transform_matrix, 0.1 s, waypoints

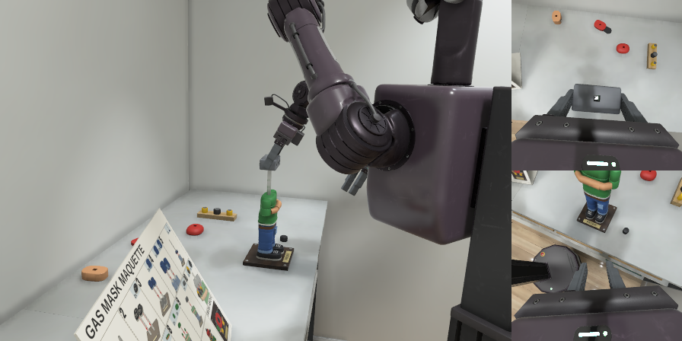R 447 -163 203, 13 48 -87, 97 -26 0, 35. L 527 76 296, 32 33 -89, 72 -70 0, 82. Base. Camera -435 749 536, 82 -53 -22, -54 -84 3
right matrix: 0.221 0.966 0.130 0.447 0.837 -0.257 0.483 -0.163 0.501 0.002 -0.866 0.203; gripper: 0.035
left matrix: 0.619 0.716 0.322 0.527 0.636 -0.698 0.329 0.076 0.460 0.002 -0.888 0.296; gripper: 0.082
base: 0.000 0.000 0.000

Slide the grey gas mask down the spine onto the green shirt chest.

right matrix: 0.234 0.963 0.137 0.447 0.835 -0.271 0.479 -0.163 0.498 0.002 -0.867 0.203
left matrix: 0.627 0.708 0.325 0.527 0.631 -0.706 0.323 0.076 0.458 0.003 -0.889 0.290; gripper: 0.072
